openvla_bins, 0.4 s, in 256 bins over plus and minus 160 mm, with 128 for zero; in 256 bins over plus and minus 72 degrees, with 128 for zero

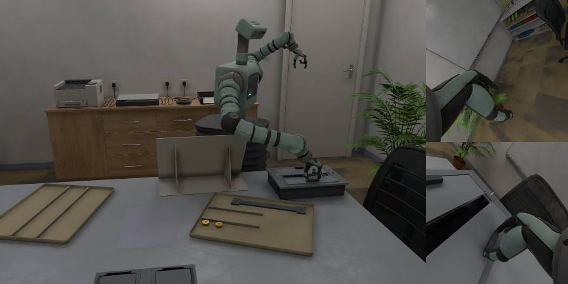R 447 166 1596, 1 95 31, 99 -6 15, 25, tips 13 13 104, 13 64 106, 5 38 52. L 555 -480 2273, 0 95 31, -92 -12 37, 34, tips 12 -7 105, 12 -72 105, 5 -37 62. Base. Camera 742, 0 -95 -31

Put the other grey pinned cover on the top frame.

128 131 128 128 128 128 32 128 126 129 128 130 129 128 128 128 128 128 128 128 128 128 108 128 128 128 128 128 128 128 128 128 128 128 128
